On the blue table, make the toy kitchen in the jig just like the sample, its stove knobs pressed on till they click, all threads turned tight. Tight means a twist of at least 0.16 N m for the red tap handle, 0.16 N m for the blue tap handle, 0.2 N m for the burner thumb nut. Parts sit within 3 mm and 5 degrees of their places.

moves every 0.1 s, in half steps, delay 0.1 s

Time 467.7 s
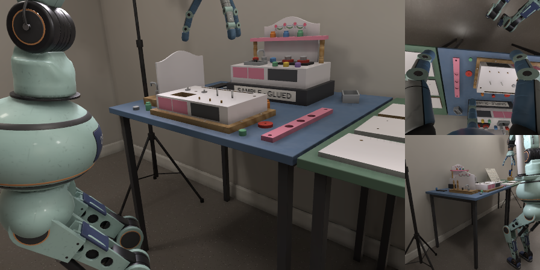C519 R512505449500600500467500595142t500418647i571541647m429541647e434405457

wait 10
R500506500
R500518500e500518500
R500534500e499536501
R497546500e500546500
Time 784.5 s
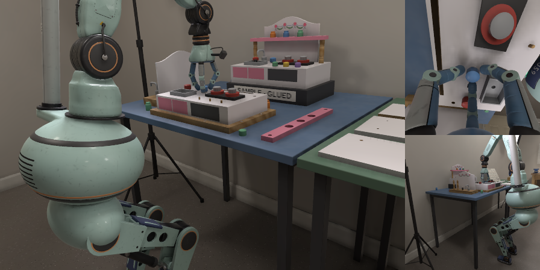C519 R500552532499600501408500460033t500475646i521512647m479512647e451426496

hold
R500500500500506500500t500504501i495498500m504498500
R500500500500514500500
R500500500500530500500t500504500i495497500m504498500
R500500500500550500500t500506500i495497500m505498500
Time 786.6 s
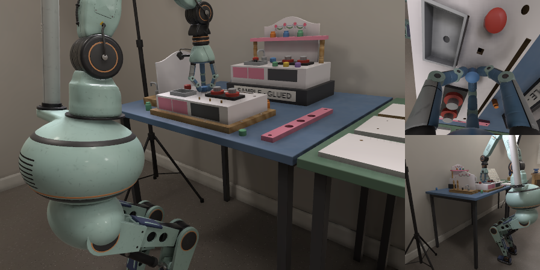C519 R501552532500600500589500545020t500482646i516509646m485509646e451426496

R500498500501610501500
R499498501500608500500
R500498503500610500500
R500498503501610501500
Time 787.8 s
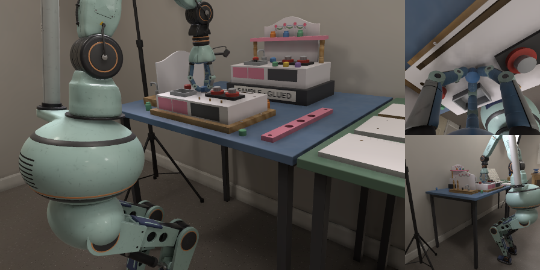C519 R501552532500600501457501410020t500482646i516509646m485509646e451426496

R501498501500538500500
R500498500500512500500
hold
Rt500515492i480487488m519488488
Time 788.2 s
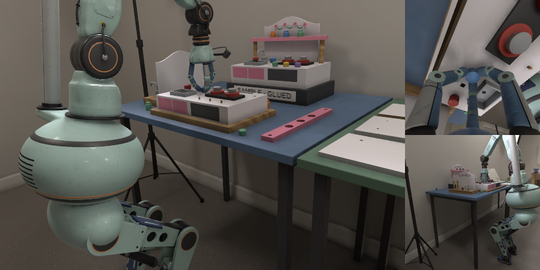C519 R500552532500600500429500429020t500482646i516509646m485509646e451426497

Rt500512494i484490491m516490491
hold
R501496501
hold
Rt500514494i482489490m517489490
Rt500515492i480488488m519488488
Rt500517491i478486486m522487486
Rt500518490i477486485m523486485
R499496501500498500500t500509496i488492494m512492494
R500496500500492500500t500499500i500500501m500499500
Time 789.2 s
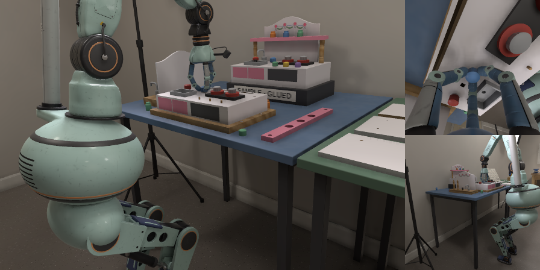C519 R500552532500600500430500429020t500482646i516509647m485509646e451426497

R500496500501474499500t500498500i502501500m498501500
R501498501501448499500t500496500i504502500m497502500
R500500500500424500500t500496500i503501499m497502499
R500500500500406500500t500498500
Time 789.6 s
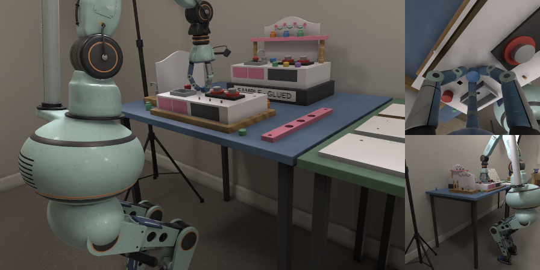C519 R501551532500600501454501411027t500479646i519511647m481511647e451426496

R500500500500398500500t500499500i502501500
R500500500499392499500m499501500
R500500500499390499500
R500500500500392500500t500499501
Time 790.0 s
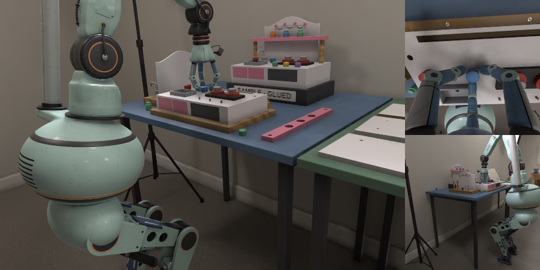C519 R501551532500600500530500405031t500477646i521512647m480512646e451426496

R500500500500394500500
R500500500500390500500t500499500
R500500500500392500500
R500500500500392500500
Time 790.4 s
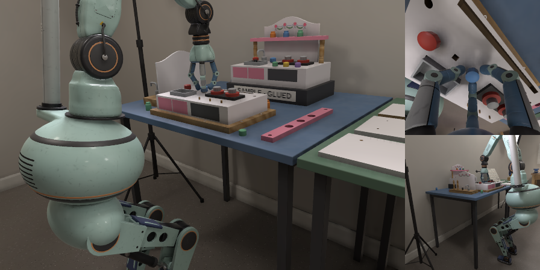C519 R501551532500600500590500456032t500476647i521512647m480512646e451426496

R500500500500392500500
R500500500501392499500
R500500500501392499500
R499500499500394500500
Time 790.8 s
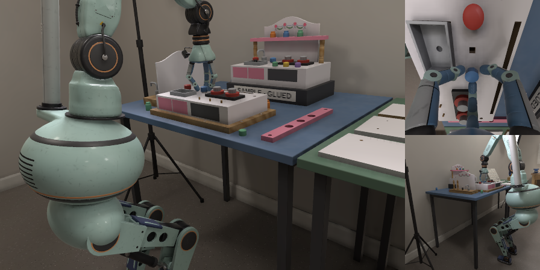C519 R501551532500600501593500536032t500476646i521512647m480512646e451426496

R500500500499392499500
R500500500499392499500
R500500500500390500500
R500500500500390500500
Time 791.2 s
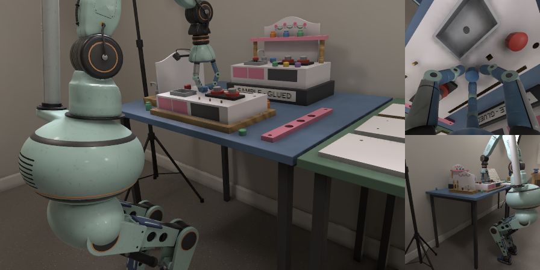C519 R500551532500600501538500593032t500476646i521512647m480512646e451426496

R500500500499392499500
R500500500499392499500
R500500500500392500500
R500500500500392500500
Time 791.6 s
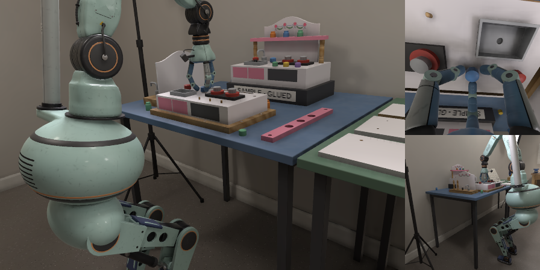C519 R500551532500600500457500590032t500476646i521512647m480512646e451426496

R500500500501394499500
R500500500501390499500
R500500500499392499500
R500500500499392499500
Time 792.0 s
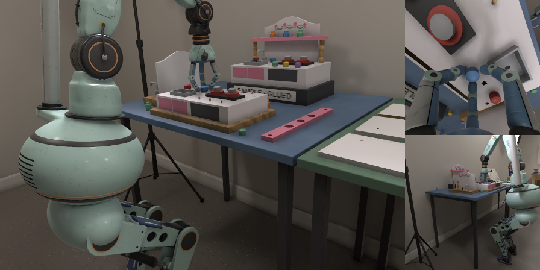C519 R501551532500600501405499531032t500476646i521512647m480512646e451426496

R500500500500402500500
R500500500500420500500
R500500500501444499500
R500500500501476499500
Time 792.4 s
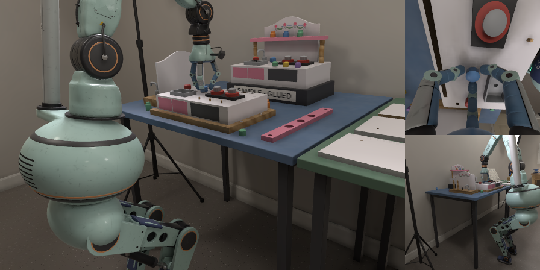C519 R500551532500600500406500465032t500476646i521512647m480512646e451426496

hold
hold
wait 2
R500502500
hold
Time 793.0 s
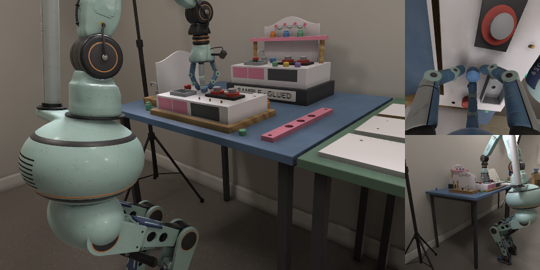C519 R501551532500600501409500460032t500476646i521512647m480512646e451426496

hold
hold
R500500500500506500500t500505500i495497499m503498500
R500500500500514500500
R500500500500532500500t500505500i495497500
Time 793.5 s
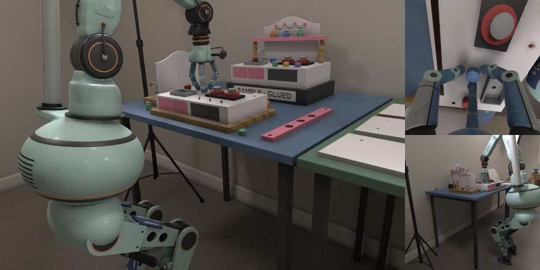C519 R501552532500600501408500461031t500477646i521512647m480512646e451426496

R500500500500550500500t500505500i500501500m503498500
R500500500499572501500t500500501i500501500m503498501
R499500501499588501500t500501499i498499499m499500500
R499500499500598500500t500512494i484491492m512493493
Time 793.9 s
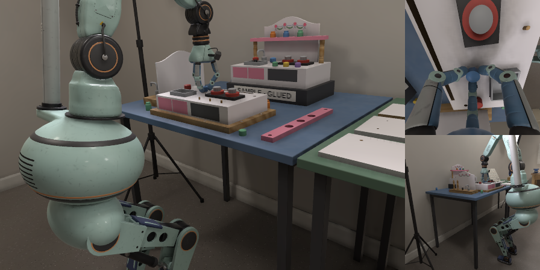C519 R501552532500600500400500497025t500481647i519511647m483510647e451426496

R499500499500598500500t500523487i472484482m525486482
R500500500501600501500t500530482i465481473m532481474
R500500500501598501500i467481474
R499498501500600500500t500528483m531482476
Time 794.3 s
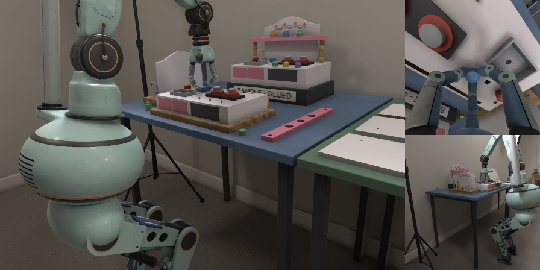C519 R501552532500600500424500565019t500482646i516509646m485509645e451426496

R499498501500596500500
R499498501501590501500
R499498501501582501500
R499498501500570500500
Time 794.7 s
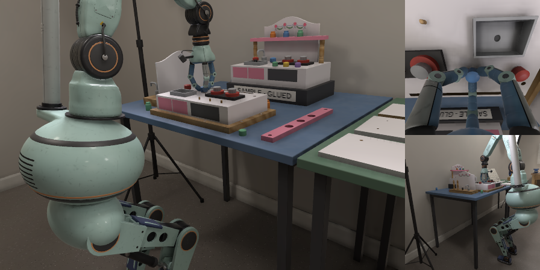C519 R501552532500600500486500599019t500482646i515509646m485509645e451426496

R499498501500556500500
R499498501501552501500
R500498503501552501500
R500498503500552500500
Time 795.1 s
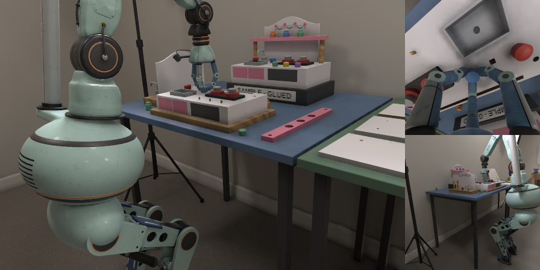C519 R500552532500600500533500594019t500483646i515509646m485509645e451426496

R499498501500554500500
R499498501500554500500
R500498503500554500500
R500498503500552500500
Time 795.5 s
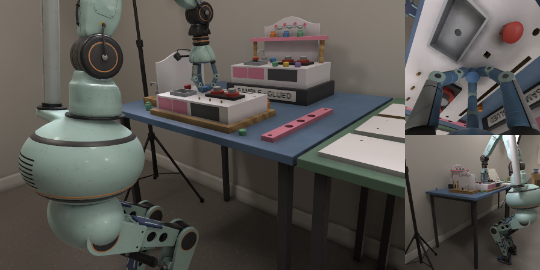C519 R500552532500600500568500574019t500483646i515509646m485509645e451426497

R500498503500552500500
R500498503500554500500
R500498500501554499500m531481476
R500498500501554499500
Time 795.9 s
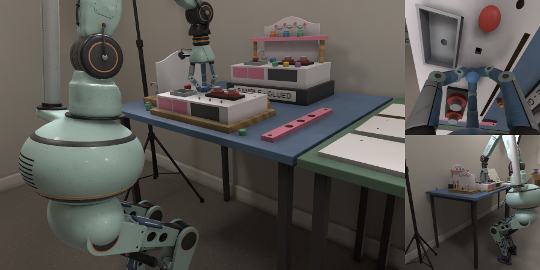C519 R500552532500600500591501541019t500483646i515509646m484509645e451426497

R500498503500552500500
R500498503501552501500
R500498503501554501500
R500498503500554500500i466483474m529479476
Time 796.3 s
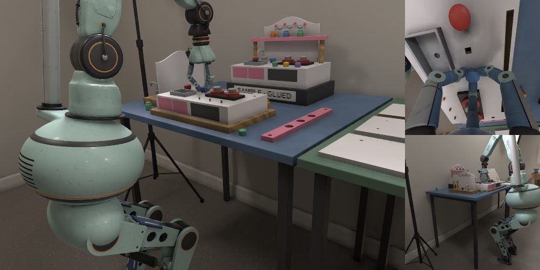C519 R500552532500600500600500502019t500483646i516508646m485510645e451426497

R500500500500490500500
Ri465485474m527476477
hold
hold
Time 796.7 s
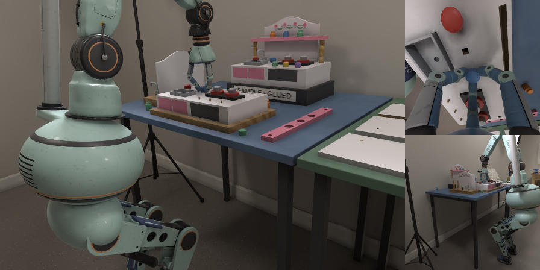C519 R500552532499600500600501496019t500483646i516508646m485509645e451426497

hold
R500500500500520500500
R500500500500538500500
R499500501500532500500
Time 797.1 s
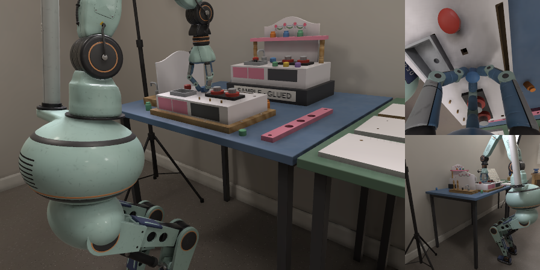C519 R500552532499600500599501487019t500483646i516507646m485510645e451426497

R499500501500516500500
R500500500500496500500t500528482i464486474m527476476
hold
hold
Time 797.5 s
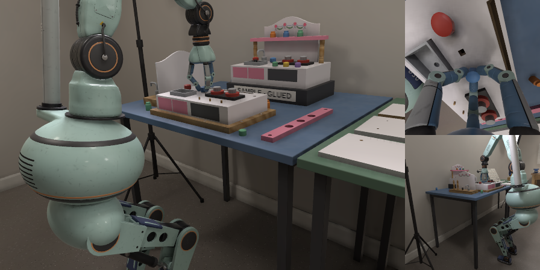C519 R500552532499600500598501481019t500483646i517507646m486511645e451426497

hold
Rm527475476
Rt500519490i475489486m520485487
Rt500505498i493497498m505495498
Rt500498500i501501500m499501500
Rt500497500i502502500m497501500
Rt500496499i503502499m496502499
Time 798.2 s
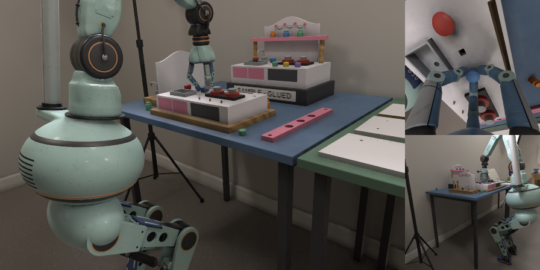C519 R500552532499600501598501481023t500481646i519508647m485512646e451426496

Rt500497500m497501500
Rt500498500
Rt500498501i501502501m498500501
R500494500i501502501m498500501
R500474497t500498501m497500501
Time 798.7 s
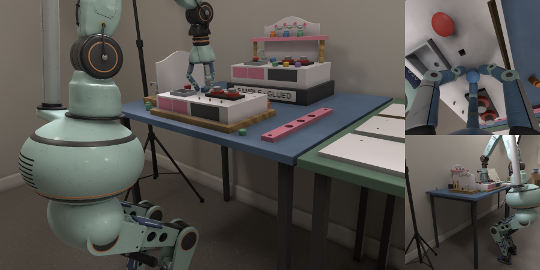C519 R500552532499600500598501480030t500477646i521510646m481513646e451426497

R505458485500498500500i501501500
R518452454500494500500
R529454425500492500500t500499500
R537464404500488500500i500501500
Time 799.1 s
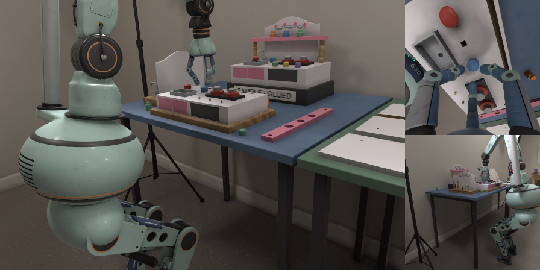C519 R502544527499600501598501482033t500475647i522512647m479513646e446424492

R539480394497486500500
R539498389497484500500
R538510387497482500500
R538516387497482500500
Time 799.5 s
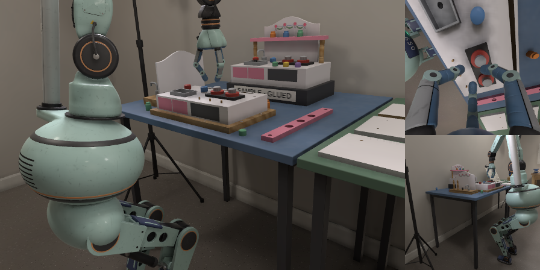C519 R510539505499600501600501493034t500475647i522513647m479513646e443423489

R538518384496484498500
R538518387497484497500
R538526393499482499500
R537548404497482500500
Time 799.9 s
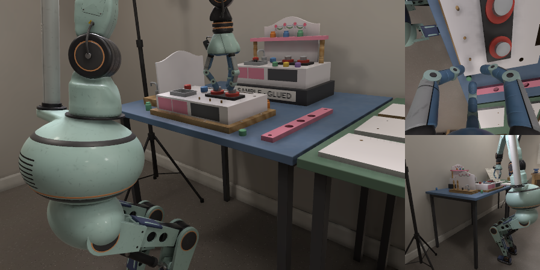C519 R518543481500600501600500505034t500475647i522513647m479513646e451425488

R535568422496484498500
R527576446496486498500
R519574467497490500500
R514558482499494499500
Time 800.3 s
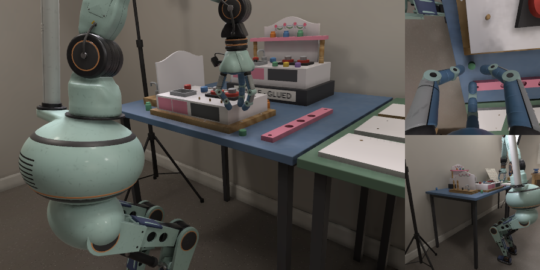C519 R525555464500600501599500517034t500475647i522513647m479513646e467430483

R509538489499496499500
R503522494
R500512500
R499506501
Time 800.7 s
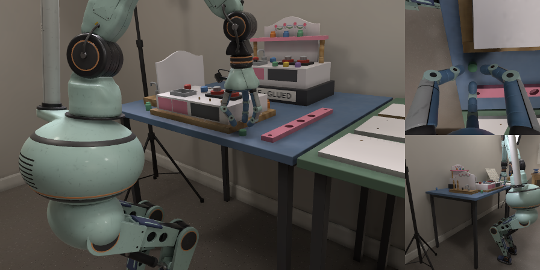C519 R527565461500600500598500521034t500475647i522513647m479513646e476434480

hold
R500502500
hold
hold
R500514500
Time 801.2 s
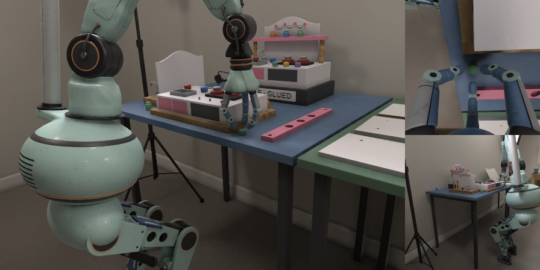C519 R527566461500600500598500521034t500475647i522513647m479513646e476435480

R499526501
R500526503
R500520503
R499512501
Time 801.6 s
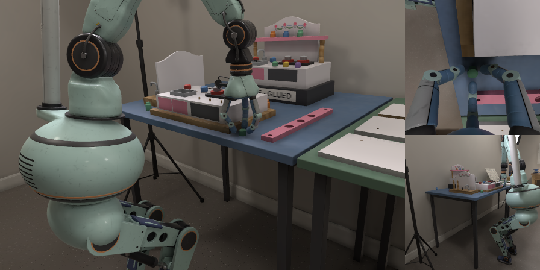C519 R527570461500600500598500521034t500475647i522513647m479513646e479437480

hold
hold
hold
Rt500505500i496497500m504497500
hold
